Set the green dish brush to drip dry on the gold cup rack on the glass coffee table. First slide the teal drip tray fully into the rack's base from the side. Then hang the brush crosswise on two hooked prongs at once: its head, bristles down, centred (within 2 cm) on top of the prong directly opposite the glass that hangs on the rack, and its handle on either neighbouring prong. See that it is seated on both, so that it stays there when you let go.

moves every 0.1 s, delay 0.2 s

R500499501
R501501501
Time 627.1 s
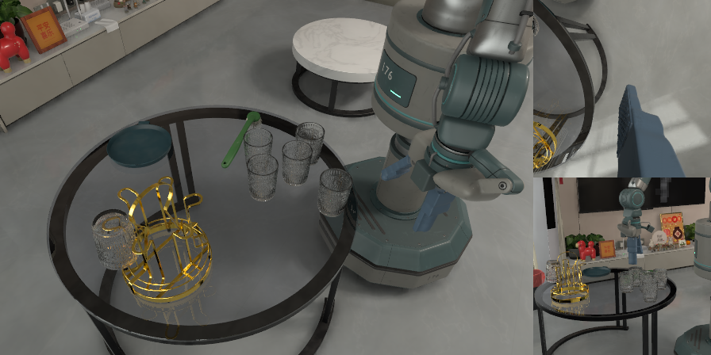C546 R566637353500600500533500406090e587498410

R501508501e500511499
R501517501e500520499
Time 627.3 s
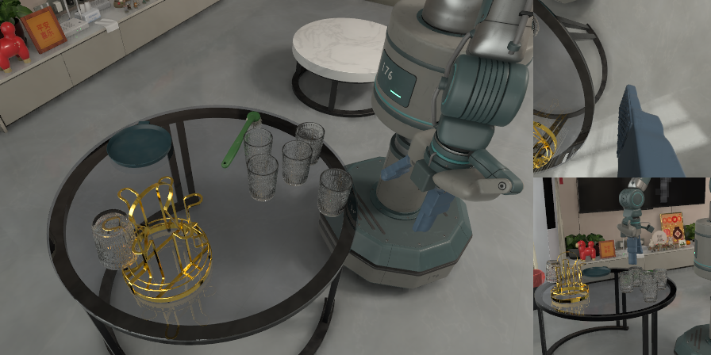C546 R566637353500600500533500406090e587499410

R500524502e499526498
R500525501e499526497
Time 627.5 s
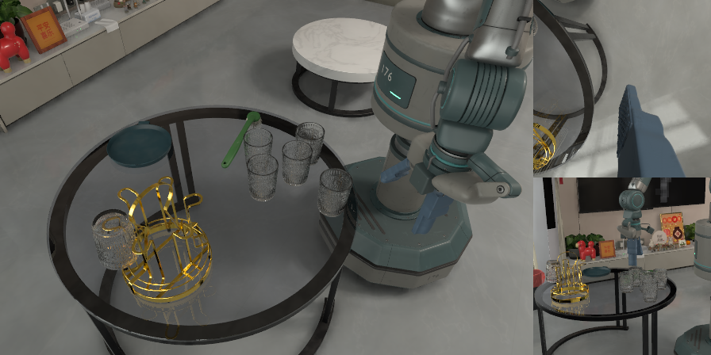C546 R566641353500600500533500406090e587502410

R500523501e499525498
R501520501e500523499
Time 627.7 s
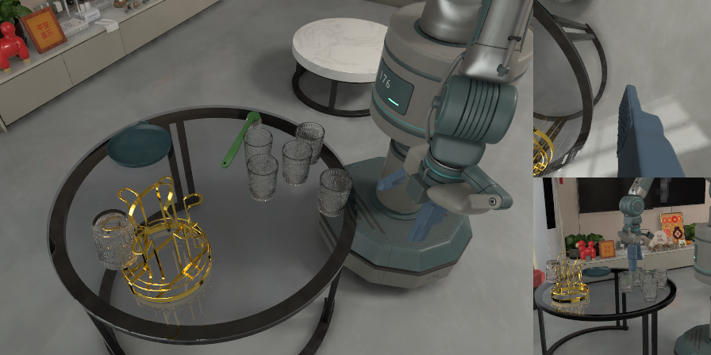C546 R566647353500600500533500406090e586507409

R501514501e501519502
Re501512502
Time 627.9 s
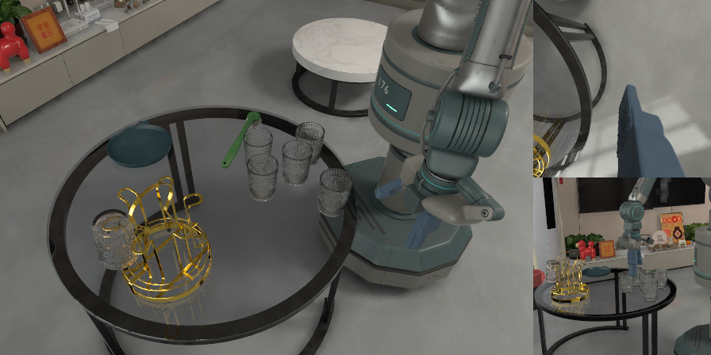C546 R566651353500600500533500406090e586512409

hold
hold
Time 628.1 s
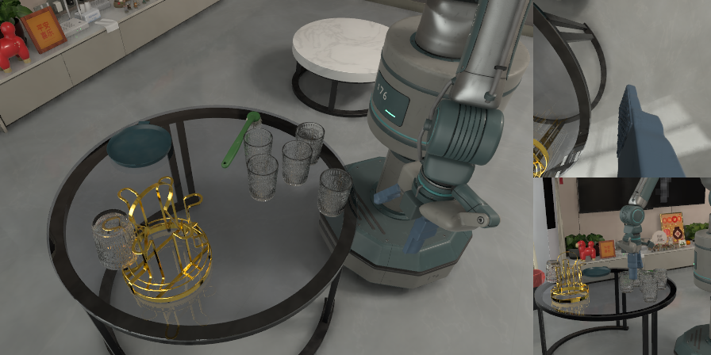C546 R566653353500600500533500406090e587514410

hold
hold
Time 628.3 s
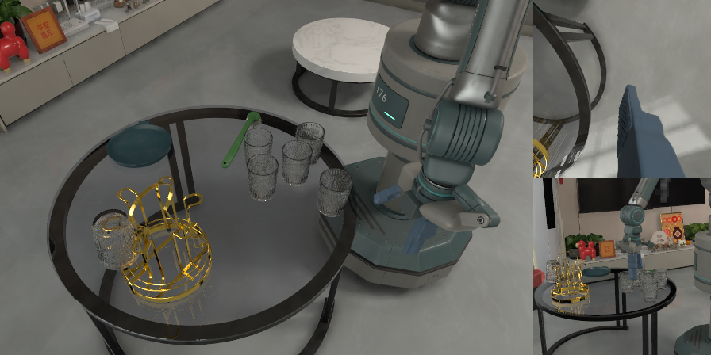C546 R566653353500600500533500406090e587514410

R494500507500497500500
R487501514500494499493
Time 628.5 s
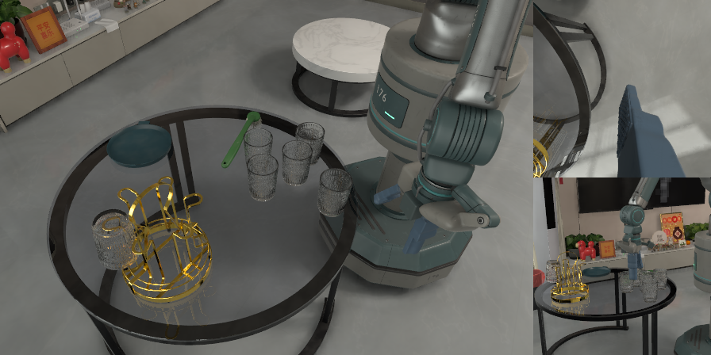C546 R566653353500600500533500406090e587514410

R476502525500490498500
R468503532501486498489
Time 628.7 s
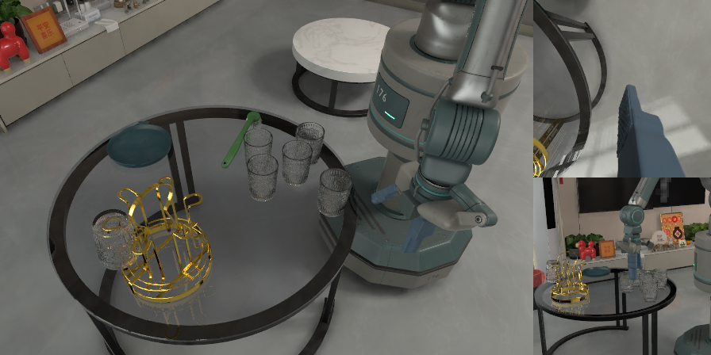C546 R563654355501600501537500407088e585514411

R463505539501483498500
R461506541501482498494
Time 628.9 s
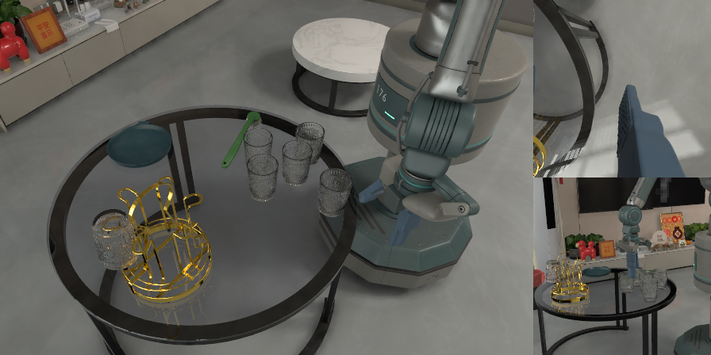C546 R559654360502600501543500410079e583514412

R460506542502481498500
R459507541502481498494
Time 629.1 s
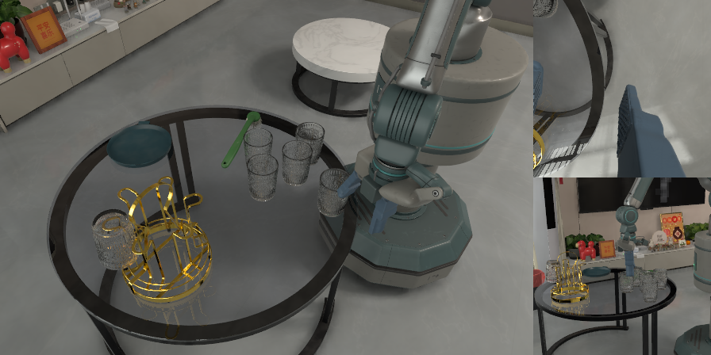C546 R551655368504600502554499416073e578513415

R459508542502481498500
R459508542503482499494
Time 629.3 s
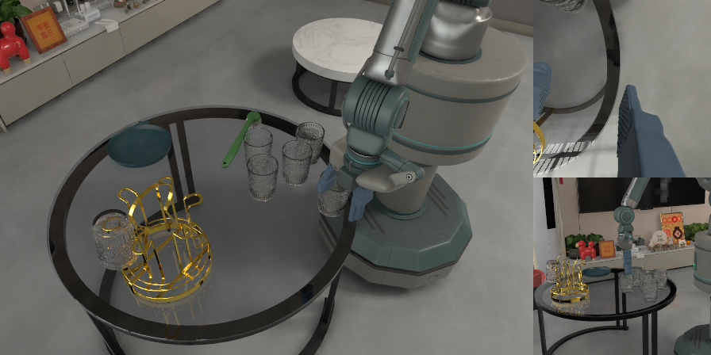C546 R541657378506600503567499426065e569514420

R459508542503482499500
R459508541503481499494
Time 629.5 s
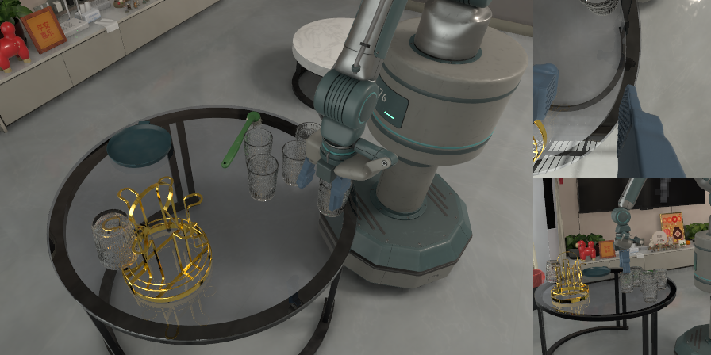C546 R534659385507600505574498433061e565514422

R459508541503481499500
R459508541503481499494
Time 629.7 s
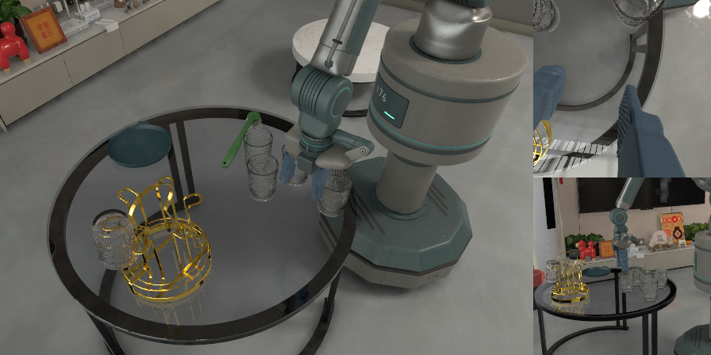C546 R524661395507599508584498446053e557517427

R459508541503481500500
R459509542503481500494
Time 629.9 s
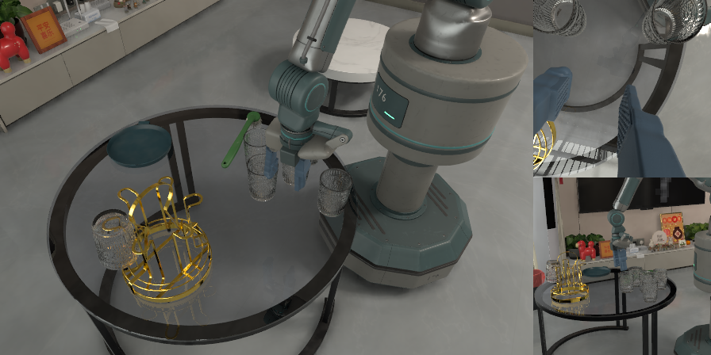C546 R515663404507599511591498458047e551519431

R458508541503482500500
R458508541503482500495
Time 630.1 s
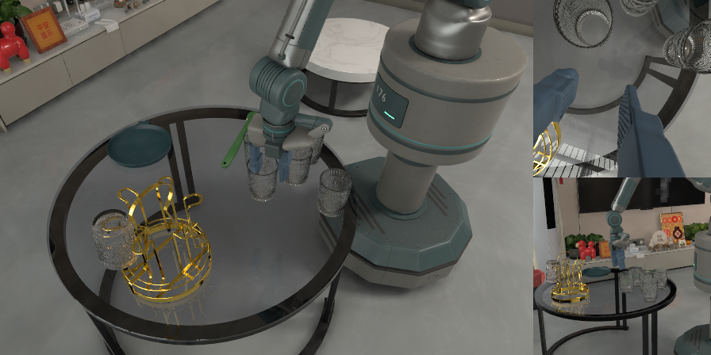C546 R507665412506599513595498470041e546521435

R458508541503481500500
R459508542504481501494
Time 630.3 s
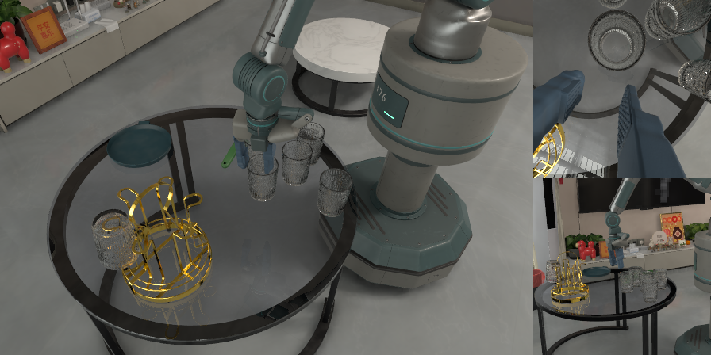C546 R498667421505599515598498483036e541524439

R458507542504481501500
R458507541504481501496
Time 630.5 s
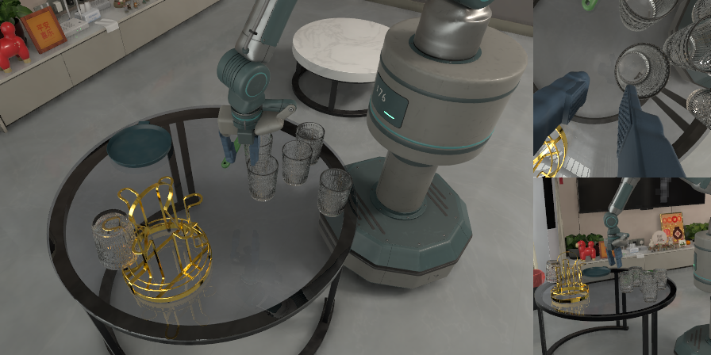C546 R492669427504598517600497493032e539525441

R458507541503481501500
R459507541503482501500
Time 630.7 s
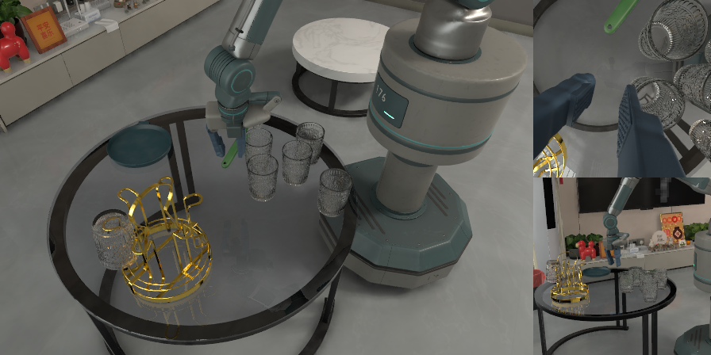C546 R481671438501598521600497510026e532530447

R458507541503482502500
R458508541504481502500
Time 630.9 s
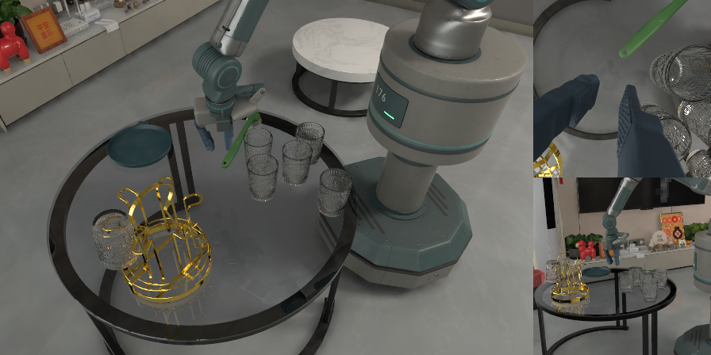C546 R475673444499598522598497519026e530531450

R458508541504481502500
R458508540503481502500
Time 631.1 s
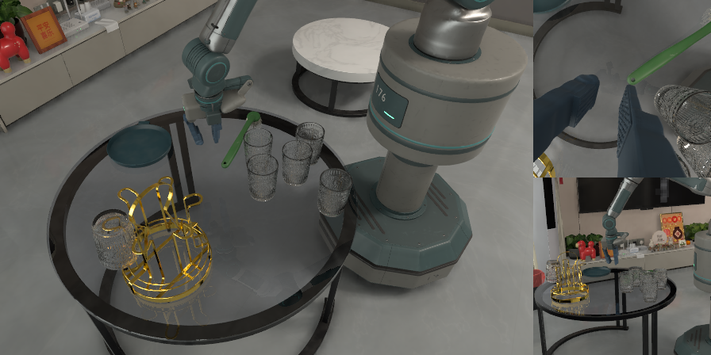C546 R464675455494597523594497535026e525536457

R458508540503481503500
R458508540503481503500
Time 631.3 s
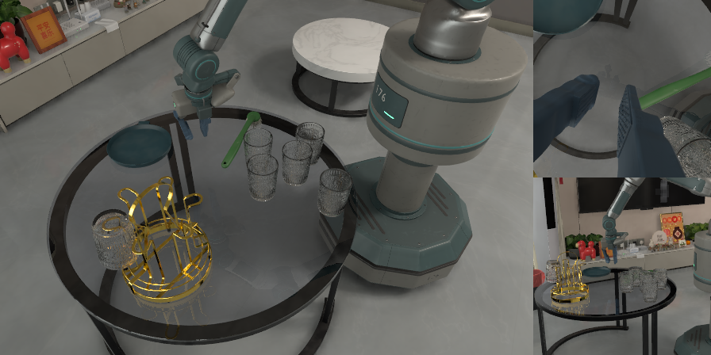C546 R458676462492597524590497544026e524538459

R458509539503482503500
R458510539503482503500
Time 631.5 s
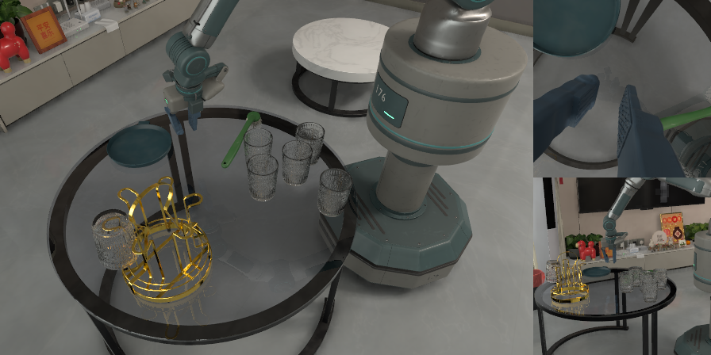C546 R450678470487596525583497556026e521542465

R458511539503481503500
R459512539502481503500
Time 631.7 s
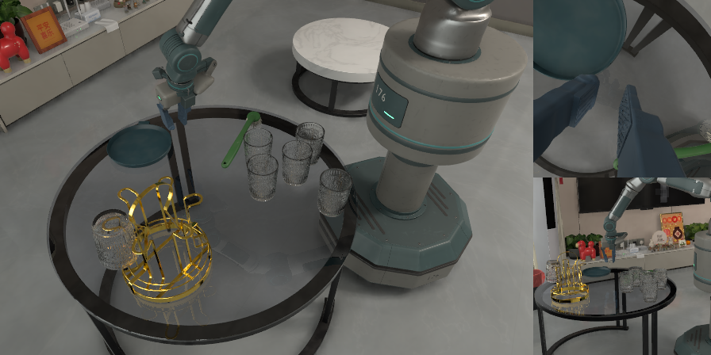C546 R441681478483595524575497566026e518547470

R461514536502482503500
R465516531502483503500
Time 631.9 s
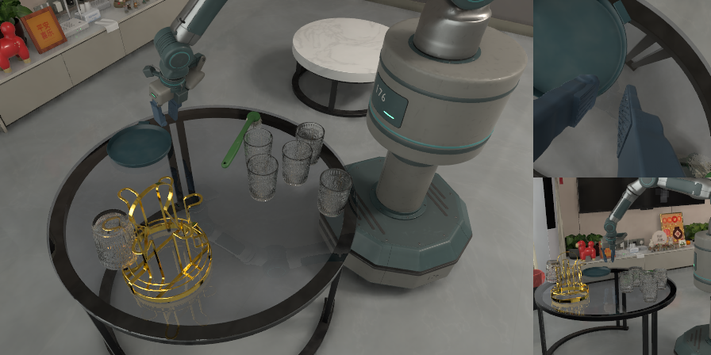C546 R433683487478595523565496575026e516553475

R474515522502487503500
R484512514501491503500
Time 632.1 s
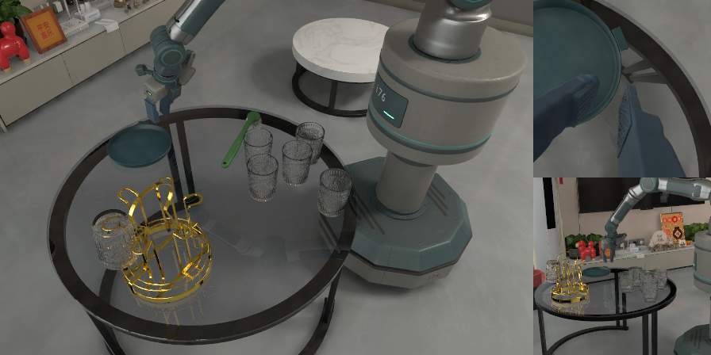C546 R425687495475594521556496583026e514560481

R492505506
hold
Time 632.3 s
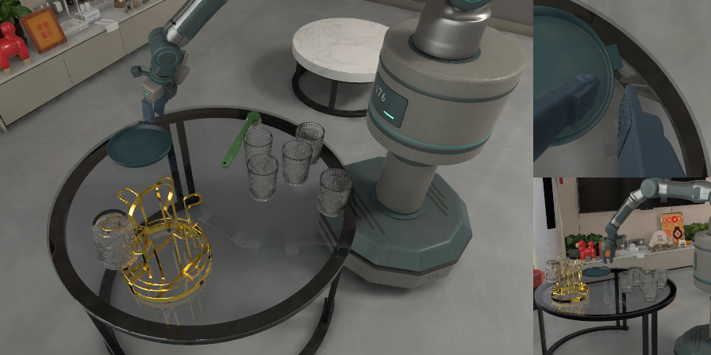C546 R420690499472594520548496587026e512567485

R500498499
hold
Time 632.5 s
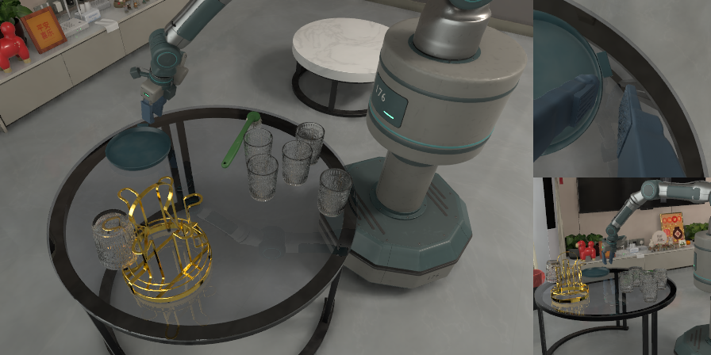C546 R419692500470593519546497589026e512570486

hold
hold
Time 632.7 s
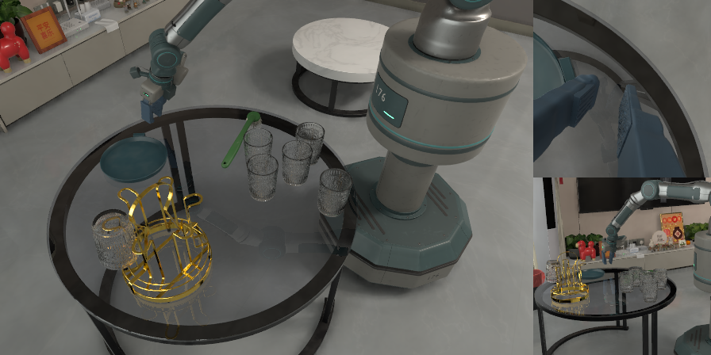C546 R419692500470593519546497589026e512570486

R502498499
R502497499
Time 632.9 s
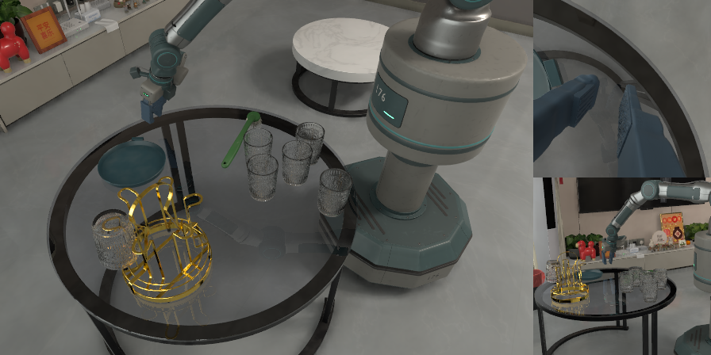C546 R419692500470593519546497589026e512570486

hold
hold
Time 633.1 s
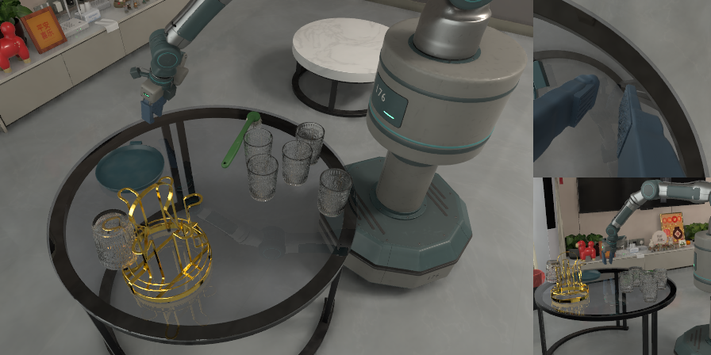C546 R419692500470593519546497589026e512570486

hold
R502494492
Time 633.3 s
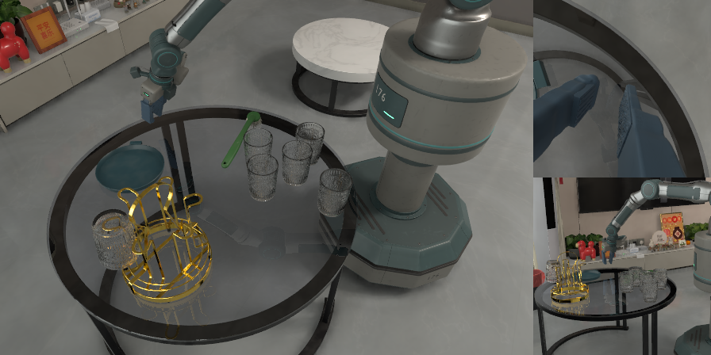C546 R419691500470593519546497589026e512569486

R502491483500502500500
R503491468500504500500
R504494457500506500500
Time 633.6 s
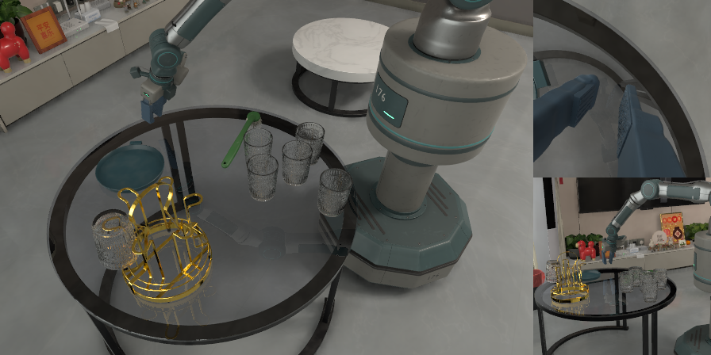C546 R419691499470593519547497588026e512569485

R505495450500507500500
R505496452500507500500
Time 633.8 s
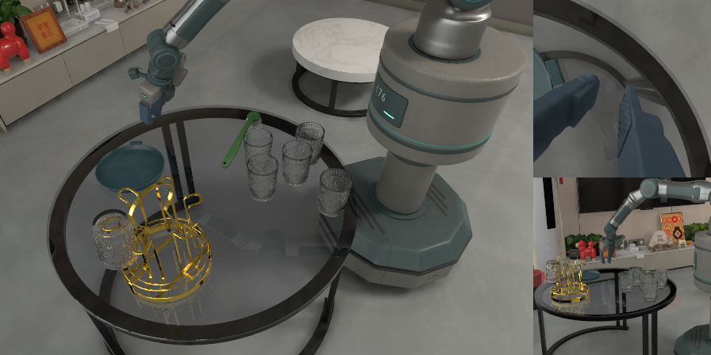C546 R420689491471593520550497587026e513567479

R504502466500506500500
R503508481500504500500
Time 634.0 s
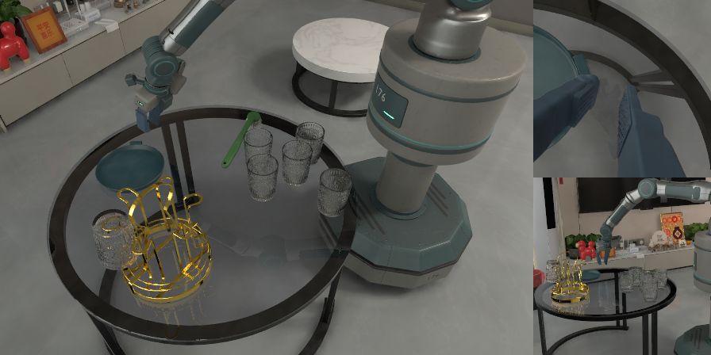C546 R420688481472593522554497584026e513568472

R502508493
hold
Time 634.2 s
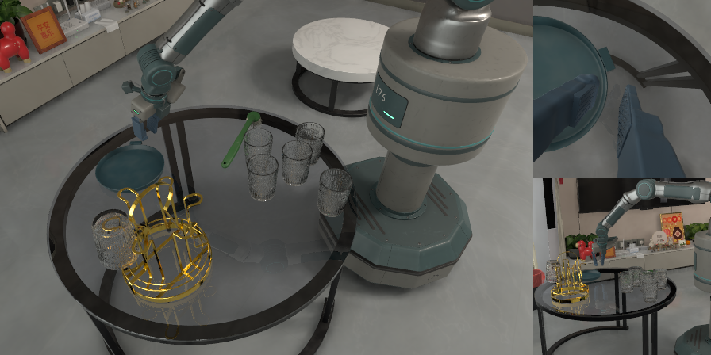C546 R421689475472593523557497582026e513569470

hold
hold
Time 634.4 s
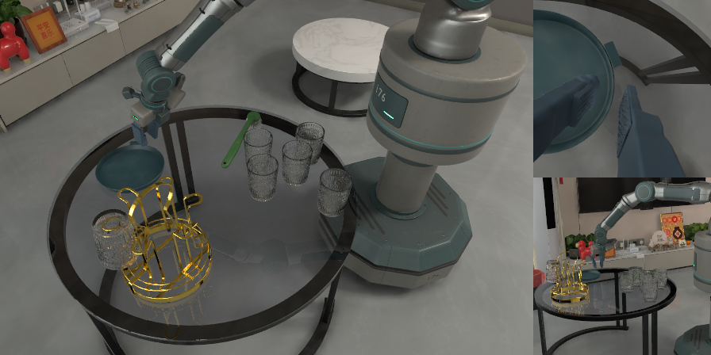C546 R421691473473593523558496581026e513571469

R501506500
R500513500
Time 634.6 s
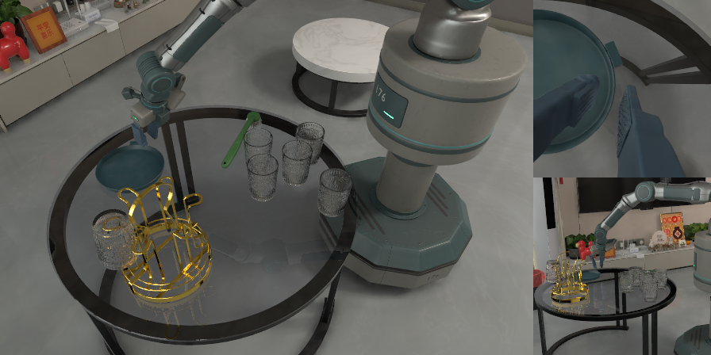C546 R421691473473593523558497581026e513571469

R500520500501501501500
R500521500
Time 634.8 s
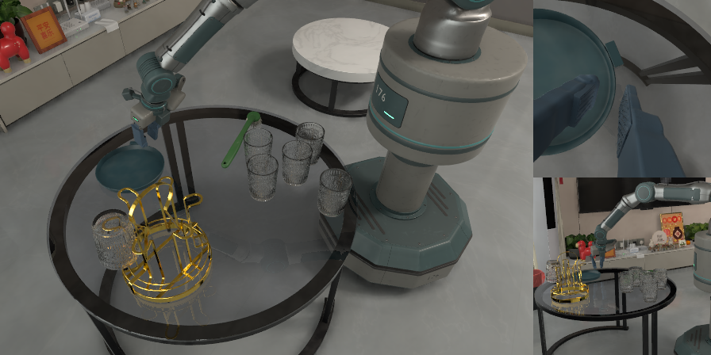C546 R421693473473593523558497581026e513572469

R501519499
R501513500
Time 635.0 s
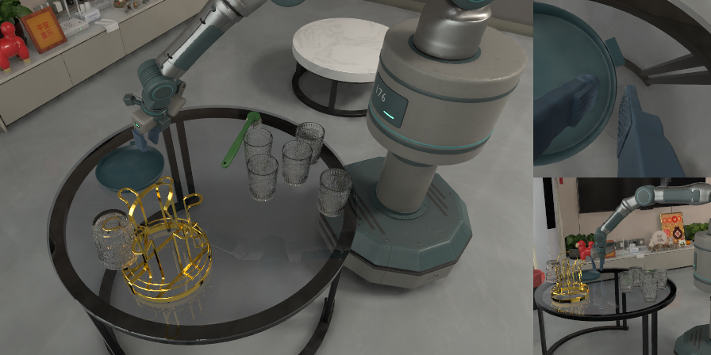C546 R421697473473593524559496581026e513576469

R501506500
hold
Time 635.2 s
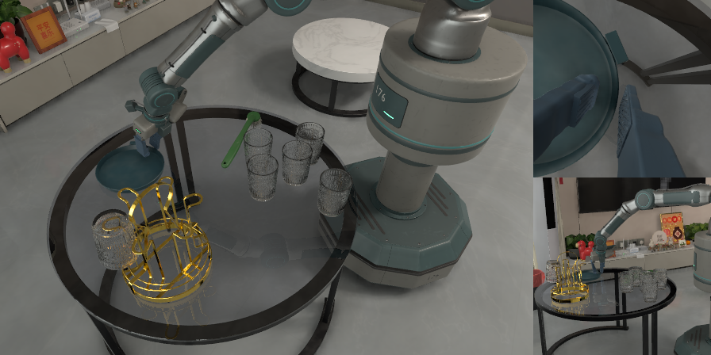C546 R420702473473593524559496581026e513582469

hold
R501498499500500500474
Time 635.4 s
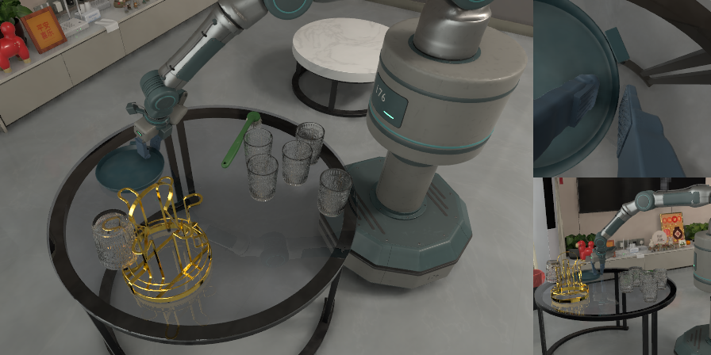C546 R421703473473593524559496581026e513583469

hold
hold
hold
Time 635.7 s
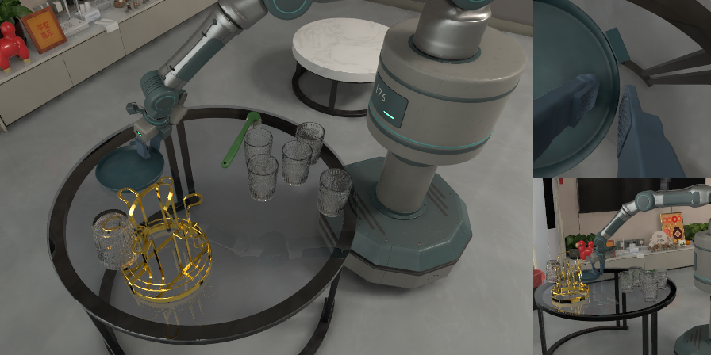C546 R421703473473593524559496581026e513583469

hold
hold
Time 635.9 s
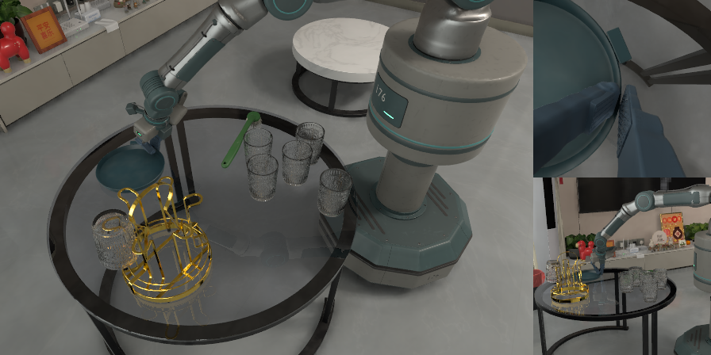C546 R421703473473593524559496581003e513583469

hold
hold
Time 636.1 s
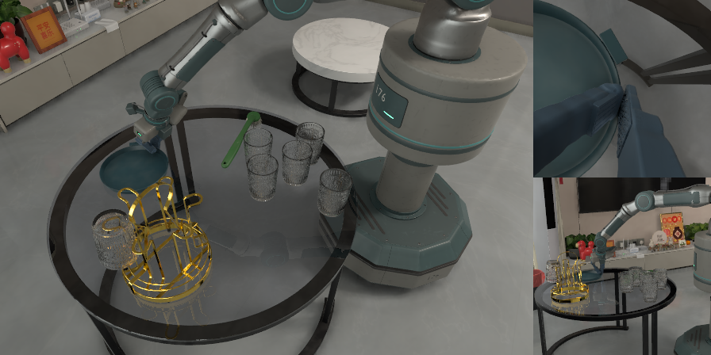C546 R421703473473593524559496581002e513583469

R505498497500502500500
R511498493500505500500
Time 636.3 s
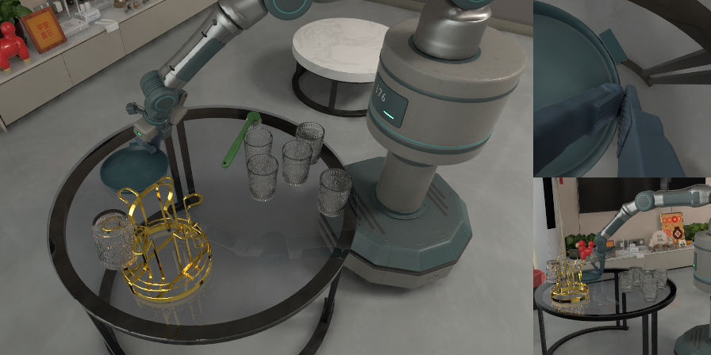C546 R421703473473593524559496581002e513583469

R518498487500510500500
R523498483500514500500
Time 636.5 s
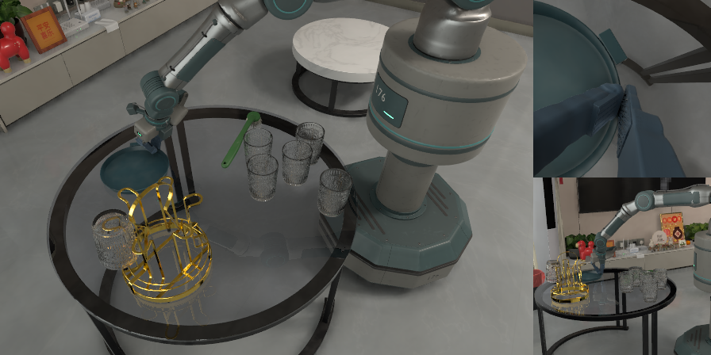C546 R422703472473593524560497580002e513583468

R527498479500516500500
R529498476500517500500
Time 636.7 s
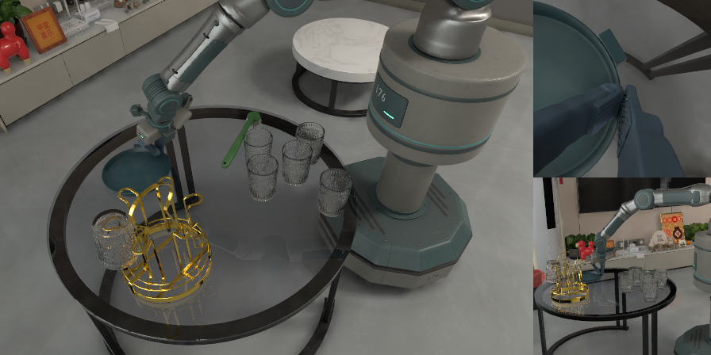C546 R425703469475593526567497574002e513581466

R530498475500518500500
R529499474500518499500
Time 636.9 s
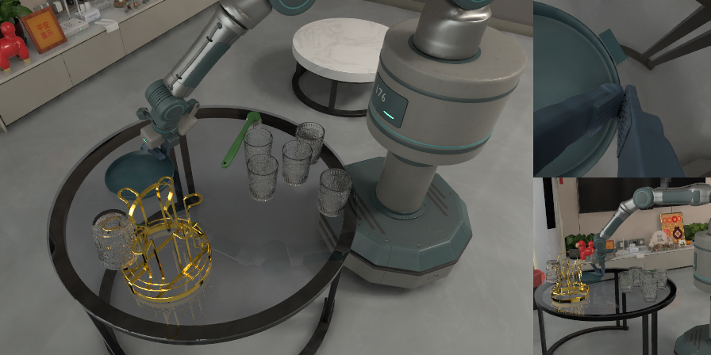C546 R432703464479593530577497564001e514577460

R528498473499518499500
R527499473499518500500
